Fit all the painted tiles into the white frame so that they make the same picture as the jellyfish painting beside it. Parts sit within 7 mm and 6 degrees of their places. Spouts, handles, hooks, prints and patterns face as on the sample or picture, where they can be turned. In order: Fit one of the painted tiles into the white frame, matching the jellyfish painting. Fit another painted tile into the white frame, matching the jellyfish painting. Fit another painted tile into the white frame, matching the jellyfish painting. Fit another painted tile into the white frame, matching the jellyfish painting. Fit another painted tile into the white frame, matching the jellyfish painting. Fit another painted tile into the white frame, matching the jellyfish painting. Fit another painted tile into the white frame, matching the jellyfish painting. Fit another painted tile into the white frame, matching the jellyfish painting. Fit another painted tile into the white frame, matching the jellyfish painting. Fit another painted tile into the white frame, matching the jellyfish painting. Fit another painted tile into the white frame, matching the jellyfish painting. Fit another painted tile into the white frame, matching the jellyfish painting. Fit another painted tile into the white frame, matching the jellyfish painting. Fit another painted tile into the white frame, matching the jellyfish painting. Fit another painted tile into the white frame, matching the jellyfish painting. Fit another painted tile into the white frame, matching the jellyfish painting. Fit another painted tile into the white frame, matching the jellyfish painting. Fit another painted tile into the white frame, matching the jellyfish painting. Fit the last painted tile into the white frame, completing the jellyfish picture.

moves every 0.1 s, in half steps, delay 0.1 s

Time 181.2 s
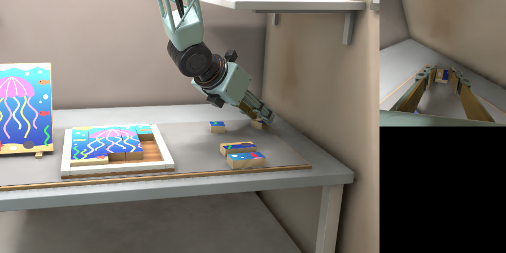C518 R550597565560559554567500426039e474451454

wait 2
R500494500
R500484500500500500490
R500466500
R497454497500504500500
R481456484500516500500
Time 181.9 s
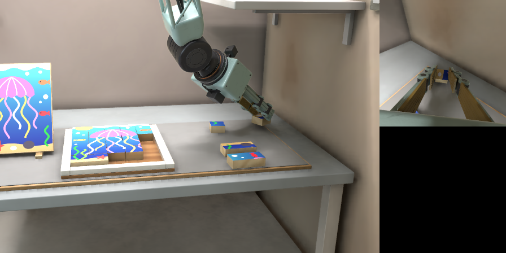C518 R550592565560558555567500426038e474449453

R463466468498530501500
R450478456497542499500
R447484450497548497500
R441492446497554497500
R435494440497560497500
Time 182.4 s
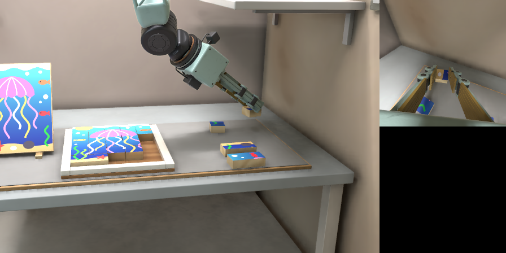C518 R540585555572559536544502410038e461442454

R428496434497564499500
R426500431497568499500
R426506431496568500500
R430514435496564500500
R443520445496552500500
